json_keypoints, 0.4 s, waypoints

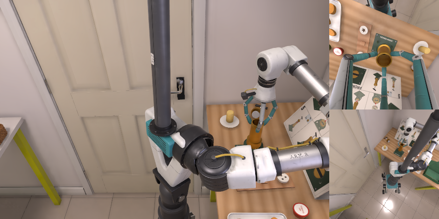R 377 -91 200, 0 0 -100, 75 66 0, 44, tips 0 -29 199, 25 15 200, -24 14 199. Base. Camera -338 -556 985, 40 65 -65, 81 -58 -7
{"arm": {"points": [377.9, -91.8, 319.8, 353.3, -112.4, 199.8, 401.6, -70.2, 199.8], "thumb": [0.0, -29.2, 199.4], "index": [24.7, 14.8, 199.7], "middle": [-23.7, 13.8, 199.4]}, "base": [0.0, 0.0, 0.000]}

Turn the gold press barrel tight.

{"arm": {"points": [377.8, -91.9, 319.4, 356.5, -100.0, 199.4, 398.3, -82.3, 199.4], "thumb": [0.0, 0.2, 189.9], "index": [-11.6, -6.7, 184.4], "middle": [10.9, -6.8, 184.9]}, "base": [0.0, -0.1, 0.000]}
